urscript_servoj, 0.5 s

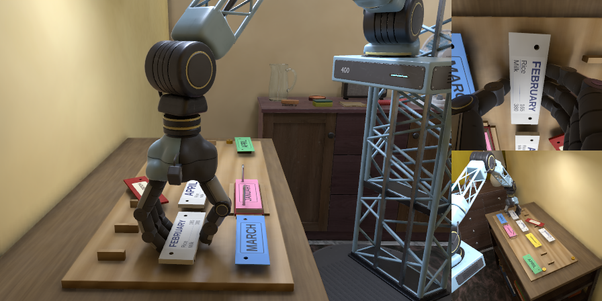R joints -22 62 1 71 -2 47 52, 830 308 44, 1 -1 -100, 88 -48 1, 50, tips 0 -37 176, 30 35 178, 0 36 178, -30 36 178. Torso joints 573. Base. Camera 1015 879 367, -40 -87 -28, -91 42 0
servoj([-0.3782, 1.0906, 0.0126, 1.2348, -0.0344, 0.8135, 0.9113])
rq_move(172)
set_thumb([0.000, -0.037, 0.176])
set_index([0.030, 0.035, 0.178])
set_middle([0.000, 0.036, 0.178])
set_ring([-0.030, 0.036, 0.178])
set_torso([0.573])
set_base([0.000, 0.000, 0.0000])

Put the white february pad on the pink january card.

servoj([-0.3780, 1.0448, 0.0120, 1.2597, -0.0325, 0.8342, 0.9094])
rq_move(196)
set_thumb([0.000, -0.031, 0.174])
set_index([0.030, 0.031, 0.177])
set_middle([0.000, 0.032, 0.177])
set_ring([-0.030, 0.032, 0.177])
set_base([0.000, 0.000, 0.0006])
